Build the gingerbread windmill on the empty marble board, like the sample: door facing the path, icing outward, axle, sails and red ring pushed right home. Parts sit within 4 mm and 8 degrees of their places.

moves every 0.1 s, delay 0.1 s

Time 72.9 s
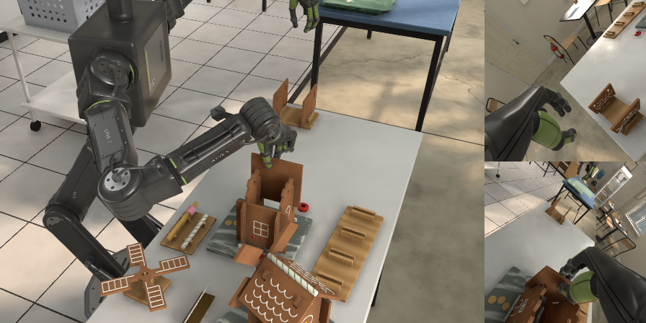C537 R513685501503600505541494591002t515538624i524555626m506555626r490542556l478542551e440663446 L544666657500600500422500563030t515476624i524430626m506431625r490460566l479461560e461641702

R499513500t502516495i498490496r500501500
R499512500
R499507500
hold
hold
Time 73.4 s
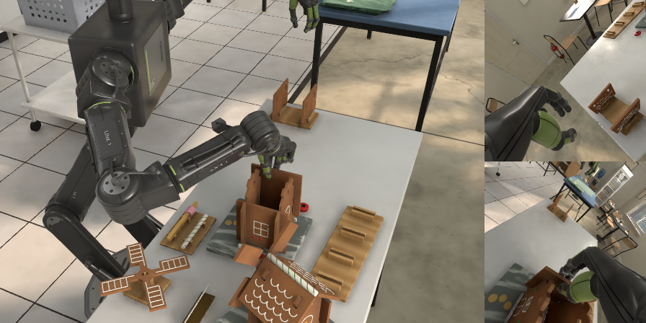C537 R513692501503600505541494591002t515538625i524554626m506555626r490543556l478542551e439665446 L544666657500600500422500563030t515476624i524430626m506431625r490460566l479461560e461641702

hold
hold
hold
R500498500
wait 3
R499508500500499500500
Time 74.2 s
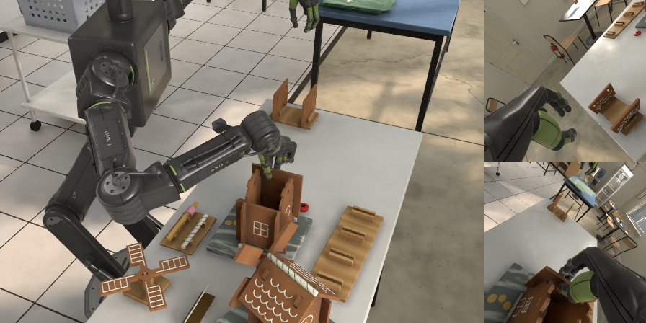C537 R513692501503600505541494591002t515538625i524554626m506555626r490543556l478542551e439665446 L544666657500600500422500563030t515476624i524430626m506431625r490460566l479461560e461641702

R500517500
R500521500
R500521500
R499515500
R498508500
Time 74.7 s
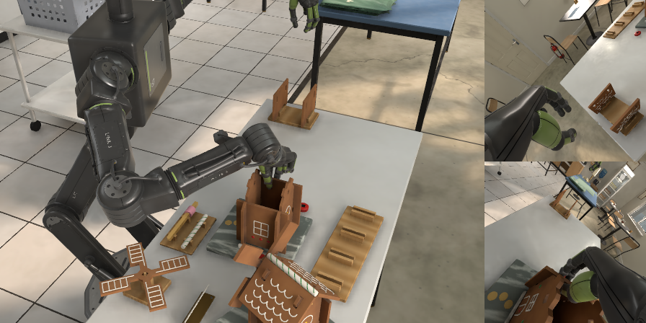C537 R514701501503600505540494591002t515538625i524554626m506555626r490543556l478542551e438668447 L544666657500600500422500563030t515476624i524430626m506431625r490460566l479461560e461641702

R499503500
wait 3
Rt501509497i499496498m500496498
Rt499500500i500499500m500499500
Rt500498500i500502500m500502500
Rt500496500i500504500m500504500
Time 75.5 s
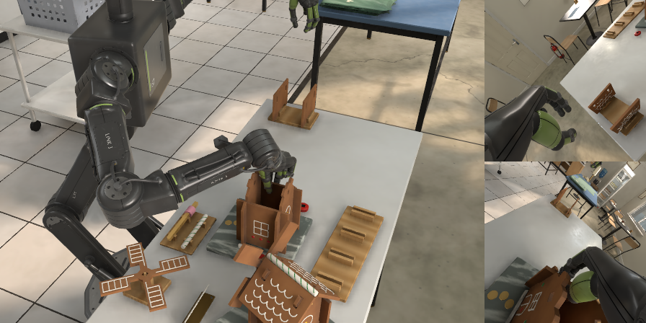C537 R514703501503600505540494591004t515536625i524555626m507555626r490543556l478542551e438669447 L544666658500600500422500563030t515476624i524430626m506431625r490460566l479461560e461641702

Rt500494499i500507499m500507499r500499502l500499501
Rt500495499r500497503l501497503
Rt500498500i500503500m500503500r500498506l500499504
Rt500501500r500499504l500499503
R499494500r500500503l500501504
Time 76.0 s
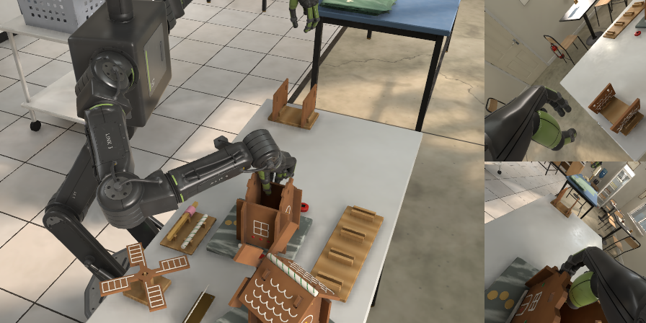C537 R514703501503600505540494591016t515531625i524562625m506562625r490540561l478540555e438669447 L544666658500600500422500563030t515476624i524430626m506431625r490460566l479461560e461641702

R499486500r500500502l501499504
R499476499t500491500i500509500m500508500r500500502l501499504
R499468499t500491500r500500502
R499464499500502501500m500507500r500500502e508486499
R499462499498505504500r500500502
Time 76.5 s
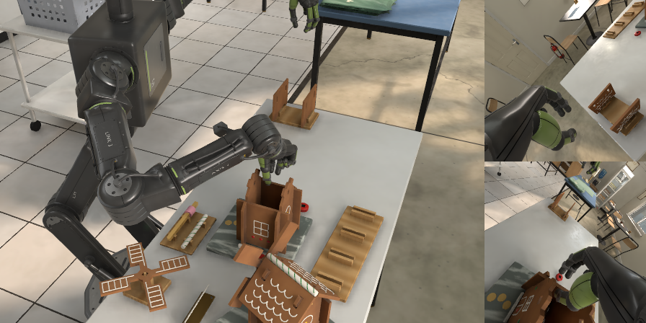C537 R514692501503600505540494591030t515525625i524569626m507569625r490540564l479539559e439666446 L544666657500600500422500563030t515476624i524430626m506431625r490460566l479461560e461641702

R500466499496509507500
R501473501494511509500
R501478501493512510500
R502480501493513510500
R501482501494512509500
